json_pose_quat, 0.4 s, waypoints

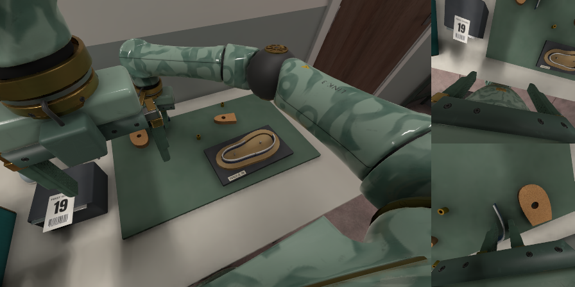R 593 -54 36, 0 1 -100, 28 96 1, 22. L 323 28 242, 0 0 -100, 0 -100 0, 110. Camera 155 -33 454, 55 -27 -79, -44 -90 0
{"right": {"position": [0.593, -0.054, 0.036], "rotation": [0.001, 0.142, 0.990, 0.003], "gripper": 0.022}, "left": {"position": [0.323, 0.028, 0.242], "rotation": [0.000, 1.000, 0.000, -0.001], "gripper": 0.110}}

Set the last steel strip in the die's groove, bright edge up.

{"right": {"position": [0.593, -0.054, 0.035], "gripper": 0.000}}
